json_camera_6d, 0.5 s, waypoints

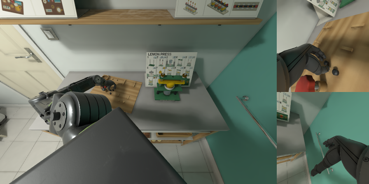R 502 105 244, 0 62 79, 74 -53 41, 81, tips 13 -10 103, 18 89 104, 3 90 105, -11 90 102, -24 88 86. L -230 -25 821, 0 61 79, -67 58 -45, 24, tips 13 -21 104, 20 -58 105, 5 -58 105, -8 -34 56, -18 -33 50. Base. Head 48 52. Camera 664, 0 -61 -79
{"right": {"position": [0.502, 0.105, 0.244], "rotation": [-0.669, -0.586, 0.457, 0.743, -0.527, 0.412], "gripper": 0.081, "thumb": [0.013, -0.010, 0.103], "index": [0.018, 0.089, 0.104], "middle": [0.003, 0.090, 0.105], "ring": [-0.011, 0.090, 0.102], "little": [-0.024, 0.088, 0.086]}, "left": {"position": [-0.230, -0.025, 0.821], "rotation": [0.739, 0.531, -0.416, -0.674, 0.584, -0.453], "gripper": 0.024, "thumb": [0.013, -0.021, 0.104], "index": [0.020, -0.058, 0.105], "middle": [0.005, -0.058, 0.105], "ring": [-0.008, -0.034, 0.056], "little": [-0.018, -0.033, 0.050]}, "base": [0.000, 0.000, 0.000], "head": [0.838, 0.908]}

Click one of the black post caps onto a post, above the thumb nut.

{"right": {"position": [0.502, 0.105, 0.245], "rotation": [-0.669, -0.587, 0.456, 0.743, -0.528, 0.411], "gripper": 0.081, "thumb": [0.013, -0.010, 0.103], "index": [0.018, 0.089, 0.104], "middle": [0.003, 0.090, 0.105], "ring": [-0.011, 0.090, 0.102], "little": [-0.024, 0.088, 0.086]}, "left": {"position": [-0.229, -0.021, 0.826], "rotation": [0.733, 0.535, -0.421, -0.681, 0.578, -0.451], "gripper": 0.010, "thumb": [0.013, -0.027, 0.104], "index": [0.020, -0.050, 0.105], "middle": [0.005, -0.048, 0.105], "ring": [-0.008, -0.034, 0.055], "little": [-0.017, -0.033, 0.050]}, "base": [0.000, 0.000, 0.000], "head": [0.837, 0.908]}
